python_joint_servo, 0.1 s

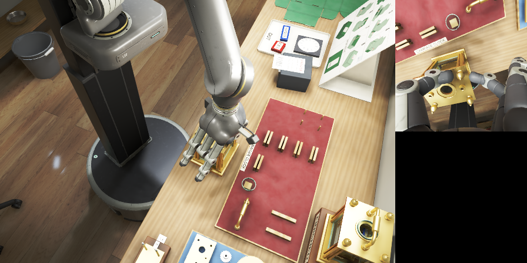R joints -11 30 -19 114 4 44 69, 547 -38 151, 0 0 -100, -13 -99 0, 29, tips 0 -26 158, 30 107 171, 0 25 160, -30 110 169. Torso joints 871. Base. Camera 799 -410 885, -38 41 -83, 75 66 -1
arm.servo_j([-0.195, 0.521, -0.325, 1.997, 0.066, 0.768, 1.203])
arm.gripper.move(0.029)
arm.move_thumb(0.000, -0.026, 0.158)
arm.move_index(0.030, 0.107, 0.171)
arm.move_middle(0.000, 0.025, 0.160)
arm.move_ring(-0.030, 0.110, 0.169)
torso.move(0.871)
base.move(0.000, 0.000, 0.000)

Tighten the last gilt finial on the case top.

arm.servo_j([-0.195, 0.521, -0.325, 1.997, 0.066, 0.768, 1.202])
arm.move_thumb(0.000, -0.027, 0.158)
arm.move_index(0.030, 0.118, 0.163)
arm.move_middle(0.000, 0.024, 0.160)
arm.move_ring(-0.030, 0.125, 0.157)
